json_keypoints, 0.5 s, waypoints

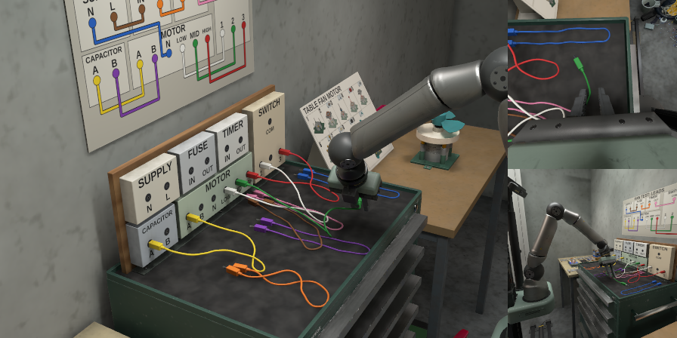R 496 -162 1004, 5 -53 -85, -100 -10 0, 22. Camera -7 1069 1732, 49 -76 -43, -85 -53 -3
{"arm": {"points": [489.5, -98.8, 1105.8, 516.4, -160.2, 1004.2, 475.0, -164.2, 1004.1]}}

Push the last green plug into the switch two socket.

{"arm": {"points": [489.6, -142.1, 1154.6, 536.3, -197.1, 1056.5, 498.2, -213.5, 1056.3]}}
